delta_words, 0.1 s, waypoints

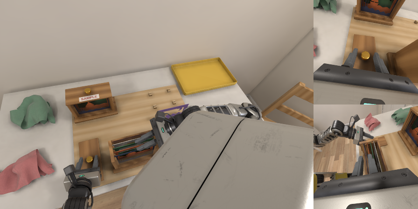R -5 551 186, -78 56 -26, -31 0 95, 15. L -211 695 163, -14 57 81, 98 0 17, 48. Base. Camera 737, 8 84 54, 100 -10 0

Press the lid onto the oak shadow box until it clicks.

R right 36 up 16 away 22 tipaway 0 open 4 L down 9 away 2 tipaway 0 close 31 B500500500
